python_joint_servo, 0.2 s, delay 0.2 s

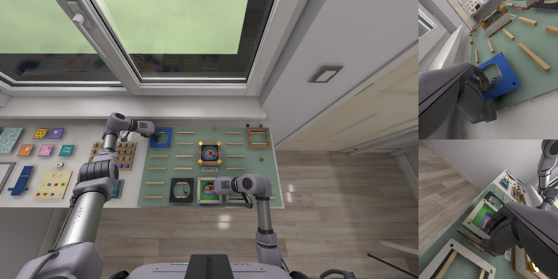R joints -21 -2 115 -142 95 90, 236 -55 58, 0 4 -100, -4 100 4, 11, tips 15 33 124, 21 59 125, 5 58 125, -12 43 56, -28 40 51. L joints 42 24 18 -124 79 62, 548 346 15, 0 0 -100, -16 99 0, 12, tips 16 -27 108, 23 -66 110, 5 -44 74, -11 -40 66, -27 -38 60. Torso joints 667. Base. Head 0 69. Camera 216 0 814, 36 0 -93, 0 -100 0
right.servo_j([-0.365, -0.033, 2.010, -2.487, 1.656, 1.573])
right.gripper.move(0.011)
right.move_thumb(0.015, 0.033, 0.124)
right.move_index(0.021, 0.059, 0.125)
right.move_middle(0.005, 0.058, 0.125)
right.move_ring(-0.012, 0.043, 0.056)
right.move_little(-0.028, 0.040, 0.051)
left.servo_j([0.740, 0.424, 0.311, -2.171, 1.372, 1.076])
left.gripper.move(0.012)
left.move_thumb(0.016, -0.027, 0.108)
left.move_index(0.023, -0.066, 0.110)
left.move_middle(0.005, -0.044, 0.074)
left.move_ring(-0.011, -0.040, 0.066)
left.move_little(-0.027, -0.038, 0.060)
torso.move(0.667)
base.move(0.000, 0.000, 0.000)
head.move(0.002, 1.198)

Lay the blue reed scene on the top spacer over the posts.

right.servo_j([-0.363, -0.034, 2.026, -2.486, 1.671, 1.584])
right.gripper.move(0.015)
right.move_thumb(0.015, 0.030, 0.124)
right.move_index(0.022, 0.062, 0.125)
right.move_middle(0.005, 0.061, 0.125)
right.move_ring(-0.012, 0.041, 0.056)
right.move_little(-0.028, 0.039, 0.051)
left.gripper.move(0.007)
left.move_thumb(0.016, -0.029, 0.108)
left.move_index(0.022, -0.059, 0.109)
left.move_little(-0.027, -0.038, 0.059)
head.move(-0.001, 1.198)
